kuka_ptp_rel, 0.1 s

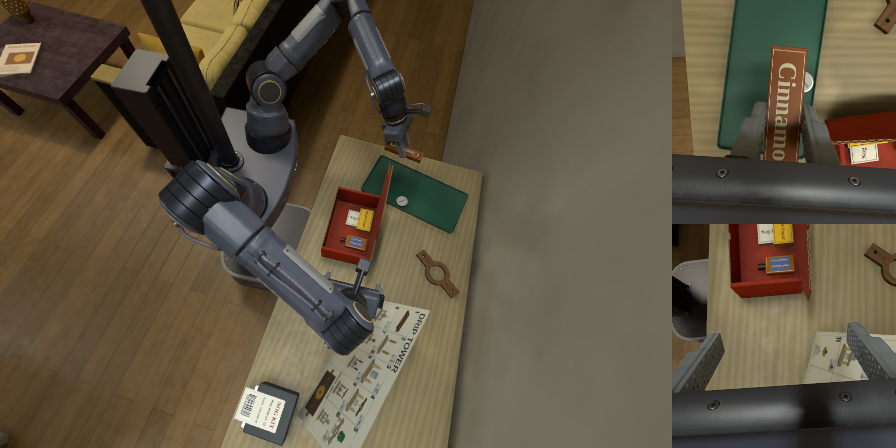R joints 19 21 -11 80 16 85 59, 444 -354 303, 1 54 -84, 100 -3 0, 110. L joints 30 45 66 105 101 -62 51, 528 116 239, 42 -10 -90, -23 -97 0, 30. Torso joints 566. Base. Camera 415 -535 1027, -5 41 -91, 98 21 4

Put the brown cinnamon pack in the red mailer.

L: PTP_REL {A1 -0.99, A2 -2.19, A3 1.16, A4 2.87, A5 1.24, A6 -0.88, A7 4.69}
L: GRIP(28.2)
